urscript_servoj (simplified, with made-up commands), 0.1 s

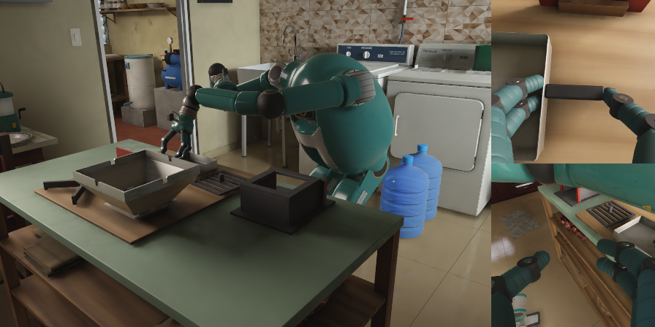R joints 56 64 -4 133 103 -60 76, 416 -70 176, 16 89 -42, 98 -18 -2, 51, tips 0 -35 145, 12 34 146, -12 34 146. L joints 113 19 -68 61 -134 89 -5, 689 -33 37, 55 20 -81, 35 -94 1, 62, tips 0 40 145, 12 -39 146, -12 -39 146. Torso joints 366. Base. Camera 1122 1307 489, -45 -83 -33, -87 49 -3
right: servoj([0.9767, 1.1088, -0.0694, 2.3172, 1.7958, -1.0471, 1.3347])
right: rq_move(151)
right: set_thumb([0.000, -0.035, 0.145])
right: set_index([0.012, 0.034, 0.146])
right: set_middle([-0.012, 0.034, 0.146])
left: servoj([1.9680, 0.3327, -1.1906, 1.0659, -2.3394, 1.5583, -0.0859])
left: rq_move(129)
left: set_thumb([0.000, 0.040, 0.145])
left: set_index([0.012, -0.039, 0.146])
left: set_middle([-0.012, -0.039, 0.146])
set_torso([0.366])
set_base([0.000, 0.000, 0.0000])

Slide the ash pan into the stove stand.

right: servoj([0.9762, 1.1092, -0.0688, 2.3181, 1.7958, -1.0469, 1.3352])
right: rq_move(150)
left: servoj([2.0031, 0.3491, -1.1724, 1.0786, -2.3175, 1.5876, -0.0998])
left: rq_move(159)
left: set_thumb([0.000, 0.005, 0.135])
left: set_index([0.012, -0.011, 0.140])
left: set_middle([-0.012, -0.011, 0.140])
set_base([0.000, 0.000, 0.0001])
